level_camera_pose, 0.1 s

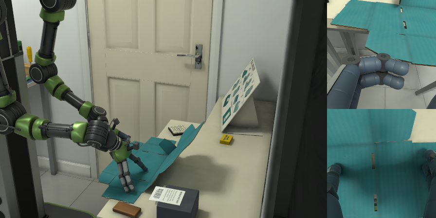R -90 764 1154, 50 84 -21, -32 -4 -95, 126, tips 0 -77 145, 12 74 147, -12 75 146. L -132 794 1444, 87 40 -28, -31 0 -95, 66, tips 0 104 126, 12 20 105, -12 21 106. Base. Camera 1563, 0 39 92, 100 -1 0
R478691539550584479468496405126t500500500i500500500m500500500 L467699611587540472469500405066t500500500i500500500m500500500 B500500500

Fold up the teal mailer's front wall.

R477694539548585477469491405126t500502501m500498501 L469692610580554474469499405064t500497503i500500501
